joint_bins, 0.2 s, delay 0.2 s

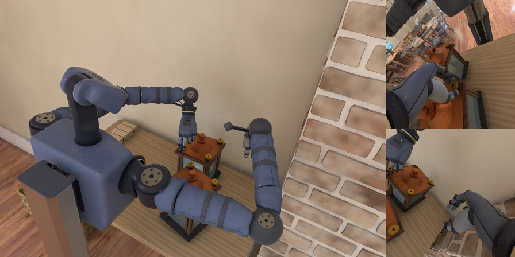R joints 103 86 -83 115 92 -68 11, 477 -367 1203, 5 2 -100, 94 34 6, 37, tips 15 21 125, 23 72 125, 6 73 125, -10 40 66, -21 39 59. L joints 86 0 -86 56 124 -95 -96, 486 -80 1076, -3 -3 -100, 89 45 -4, 23, tips 18 -27 125, 24 -66 125, 7 -63 125, -10 -41 57, -21 -38 54. Torso joints 783. Base. Camera -450 -607 1994, 71 36 -61, 51 -86 7

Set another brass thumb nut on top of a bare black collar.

128 128 128 127 129 128 127 97 128 128 128 128 128 128 128 128 128 128 128 128 128 128 128 135 152 115 172 107 187 208 87 127 129 128 128 128 128 128 127 128 128 128 131 128 128 130 127 128 128 128
